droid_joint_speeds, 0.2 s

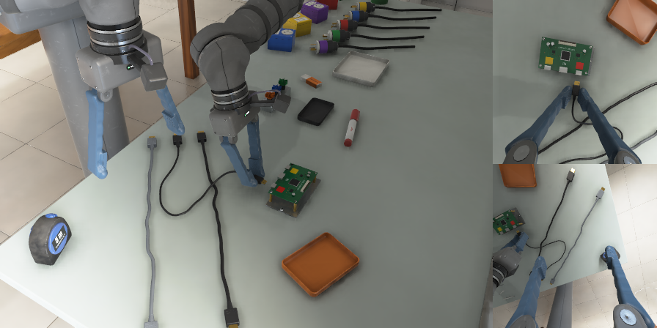R joints 97 36 -94 98 131 -109 94, 536 -154 1007, 0 0 -100, 6 -100 0, 124. L joints 73 22 -91 95 91 -103 124, 560 57 835, 25 8 -97, 29 -96 0, 13. Camera 1017 -390 1411, -55 52 -65, 68 73 1

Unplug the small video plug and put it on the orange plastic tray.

[0.00, 0.00, 0.00, 0.00, 0.00, 0.00, 0.00, 0.00, 0.07, 0.00, 0.02, 0.00, 0.09, -0.05, 0.00, 1.00]
